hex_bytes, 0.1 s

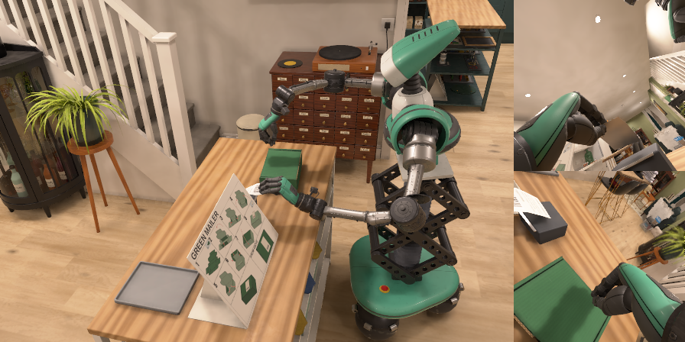R 5 909 1606, 18 98 1, -98 18 -8, 0, tips 14 40 124, 22 49 125, 4 53 125, -13 51 122, -28 53 109. L -37 932 1310, -95 18 23, 18 98 -5, 0, tips 15 -41 124, 21 -51 125, 4 -53 125, -12 -48 121, -27 -50 110. Base. Camera 1884, -4 55 84, 100 6 0

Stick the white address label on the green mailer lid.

800800800800800800FFF8008008008008008008008008008008008008008008008EE8037B08007F27FDFFF800800800800800800800800800800800800800800800800800800
